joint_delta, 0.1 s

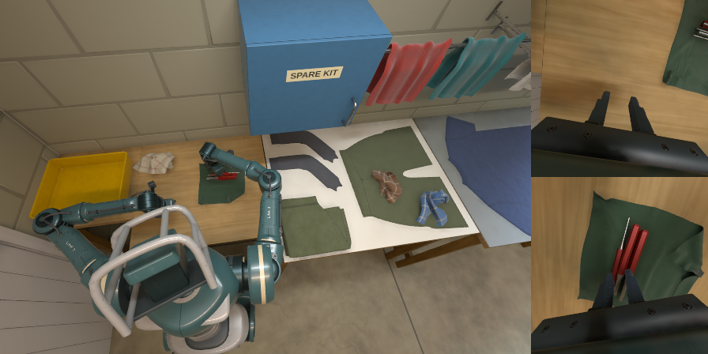R joints 93 12 -97 69 -93 84 -62, 563 -46 58, 12 -6 -99, -87 -49 -8, 21. L joints 95 52 -92 135 79 -88 84, 364 167 93, 26 1 -97, 1 -100 -1, 34. Torso joints 322. Base. Camera -56 -201 1080, 49 -6 -87, -9 -100 2

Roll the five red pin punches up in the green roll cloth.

R504517493516485490421500
